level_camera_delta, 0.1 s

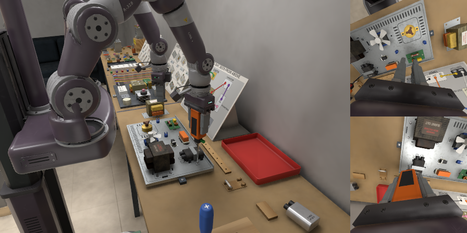R 68 412 735, -1 100 0, -62 -1 78, 46. L -72 407 992, 0 100 0, 19 0 98, 19. Base. Camera 568, -1 45 89, 100 3 0

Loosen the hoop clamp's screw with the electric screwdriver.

R500483497499499499490 L500500500 B500500500
